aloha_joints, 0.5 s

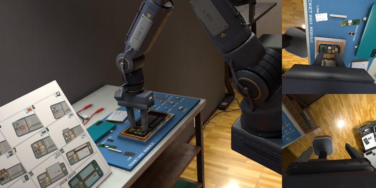R joints -15 16 1 92 -20 78 21, 439 -182 265, 0 0 -100, 0 -100 0, 110. L joints 7 26 -26 111 -10 36 91, 377 389 46, 0 -1 -100, 92 39 0, 37. Torso joints 512. Base. Camera -434 877 557, 78 -49 -39, -57 -82 -10
[0.120, 0.449, -0.461, 1.939, -0.172, 0.625, 1.582, 0.33, -0.257, 0.285, 0.011, 1.613, -0.349, 1.353, 0.362, 1.00, 0.512, 0.000, 0.000, 0.000]

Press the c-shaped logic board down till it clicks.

[0.120, 0.471, -0.465, 1.948, -0.176, 0.589, 1.590, 0.28, -0.257, 0.286, 0.011, 1.612, -0.349, 1.354, 0.362, 1.00, 0.512, 0.000, 0.000, 0.000]
